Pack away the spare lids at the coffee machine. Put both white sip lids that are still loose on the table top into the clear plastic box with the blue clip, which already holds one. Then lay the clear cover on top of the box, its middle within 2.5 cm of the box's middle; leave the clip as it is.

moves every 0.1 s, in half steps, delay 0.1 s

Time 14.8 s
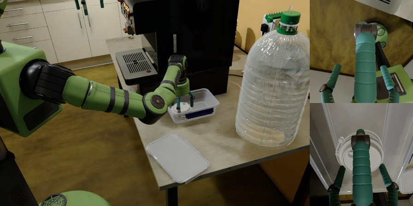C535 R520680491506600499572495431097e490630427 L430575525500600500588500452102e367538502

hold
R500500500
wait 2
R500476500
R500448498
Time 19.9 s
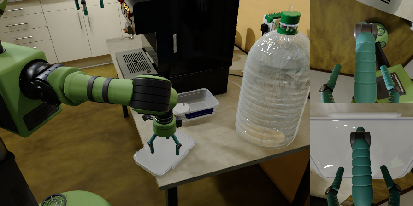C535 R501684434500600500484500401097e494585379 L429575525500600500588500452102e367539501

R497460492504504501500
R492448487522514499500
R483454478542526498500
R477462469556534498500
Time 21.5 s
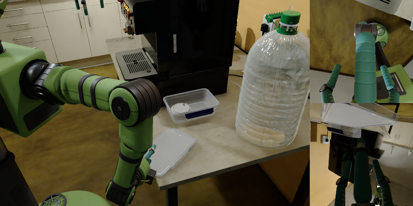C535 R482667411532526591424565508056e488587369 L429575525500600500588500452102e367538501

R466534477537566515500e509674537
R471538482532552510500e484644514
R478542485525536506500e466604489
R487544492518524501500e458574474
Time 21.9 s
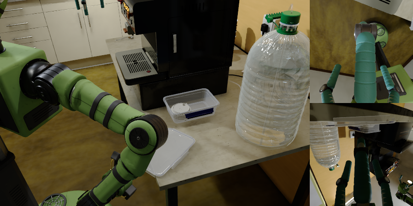C535 R477673408560511579429553546056e488614372 L430575525500600500588500452102e367538502

R491544493516518500500e455558470
R496548499514512496500e456556476
R500550502511506492500e459552484
R501538504507502493500
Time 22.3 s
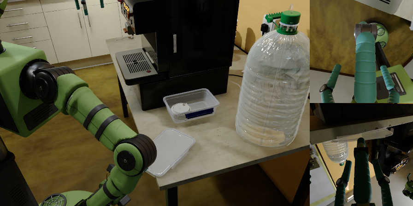C535 R476682407566502575435550557056e480625368 L430575525500600500588500452102e367539501

R500518502
hold
hold
R505508507
R510514513500502500500
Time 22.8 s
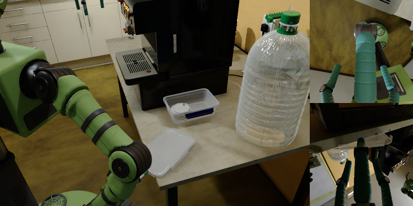C535 R477685408567500575436550558056e478627367 L430575525500600500588500452102e367538501

R512514516e495504497
R512510516e497498494
R512504514e499492494
R512500514e502492498
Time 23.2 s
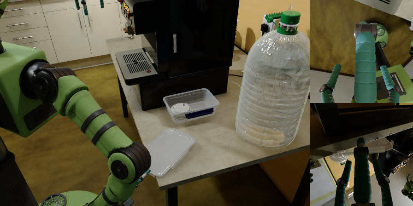C535 R479687410567499574436550558056e477628367 L430575525500600500588500452102e367539501

R509500509
hold
hold
R500500500500500502460
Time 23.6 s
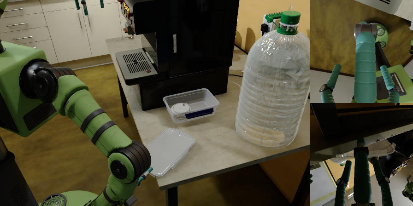C535 R480687412567499574436550558056e478627367 L430575525500600500588500452102e367538502

R500500500500500502460
R500500500500500500460
hold
hold
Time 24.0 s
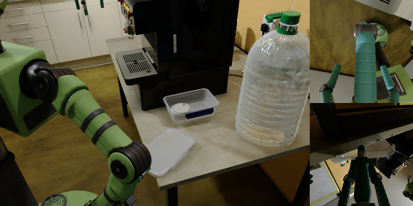C535 R480686412567499574436550559023e478627367 L429575525500600500588500452102e367538502

hold
hold
hold
R500482500499502504500
R500458500499504504500e513466490
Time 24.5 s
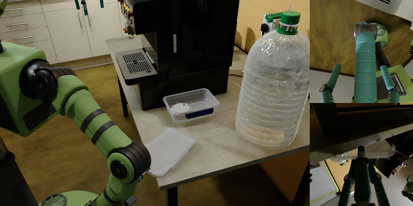C535 R480686412567499574437551559022e478626367 L429575525500600500588500452102e367538502

R500424500500510500500
R503402504502516498500
R507398523503522495500
R517412548503526495500
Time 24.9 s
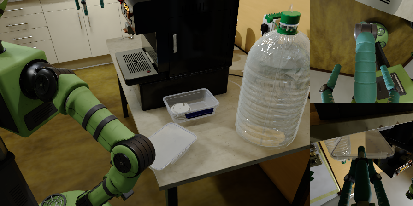C535 R480672412573501568441550563022e483616366 L430575525500600500588500452102e367539501

R523444577503526495500
R528474599503524495500
R530494611504522497500
R530498613502522498500e473570510
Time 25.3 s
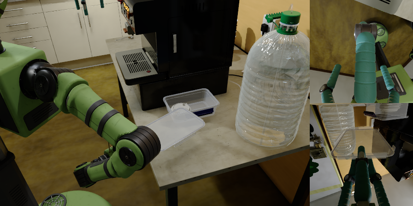C535 R485663427583498555453550573022e483620369 L430575525500600500588500452102e367539501

R530498613502520498500e455584509
R530500611500522498500e446596516
R530500609500522498500
R530500611502522498500
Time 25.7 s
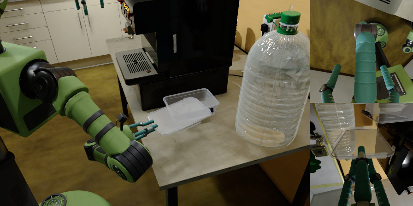C535 R491663448591497542465550579022e474638373 L430575525500600500588500452102e367538501

R530502613502520498500
R530502613502520498500
R530504613500512500500e477560604
R528508609e488540597
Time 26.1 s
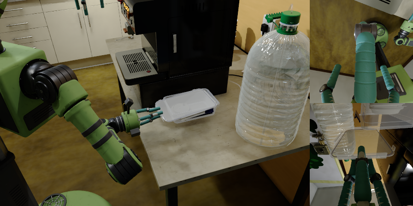C535 R496663469596495529478550584022e467653391 L430575525500600500588500452102e367538501

R523508592e495524578
R516508566e494514555
R507504537
hold
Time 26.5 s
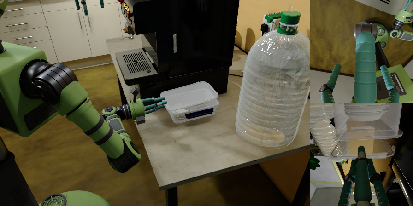C535 R501664484596495528478550584022e466657402 L430575525500600500588500452102e367538501

hold
hold
hold
R502510500500502498500
R502518500
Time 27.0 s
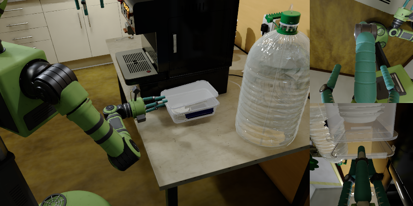C535 R501664485596496528477550584022e466657403 L430575525500600500588500452102e367538502

R500522500
R500520500
R500526498
R500530500499500504523
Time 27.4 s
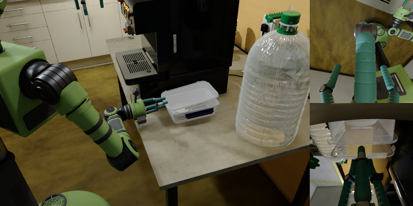C535 R501666485596493527479550584022e465658403 L429575525500600500588500452102e367538502

hold
R498504500
hold
hold
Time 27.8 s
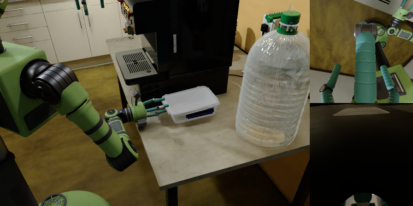C535 R501669485596495527479550584045e464658403 L430575525500600500588500452102e367538502

hold
hold
hold
hold
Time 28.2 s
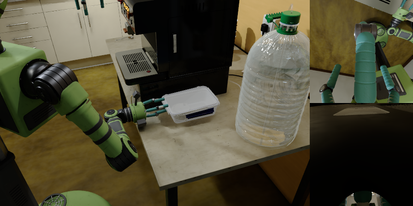C535 R501670485596495528479550584045e464658403 L430575525500600500588500452102e367538502

R481500495
R460498488500500500516
R433488481
R420476477500500500525
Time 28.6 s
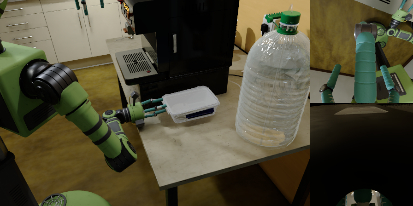C535 R496669484596495528478550584049e462659402 L430575525500600500588500452102e367538502

R426474478e455520484
R445478484e451520483
R470486490500502500500
hold
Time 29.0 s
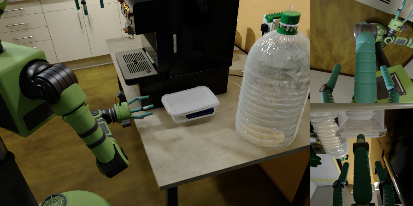C535 R483665480596495528478550584070e454663399 L429575525500600500588500452102e367538502

hold
hold
hold
hold
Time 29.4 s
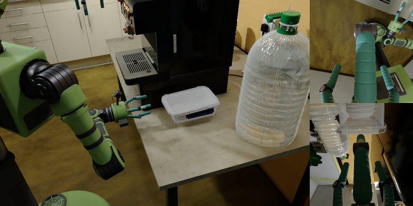C535 R483664480596495527479550584070e454663399 L430575525500600500588500452102e367538501

hold
hold
hold
hold
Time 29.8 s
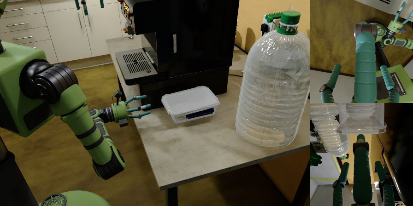C535 R483664480596495527479550584070e454663399 L430575525500600500588500452102e367538501

hold
hold
hold
hold
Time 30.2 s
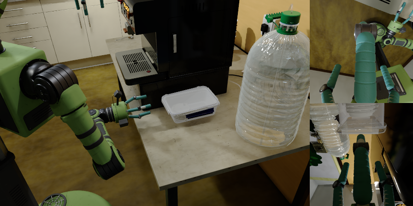C535 R483664480596495527479550584070e454663399 L430575525500600500588500452102e367538502

done
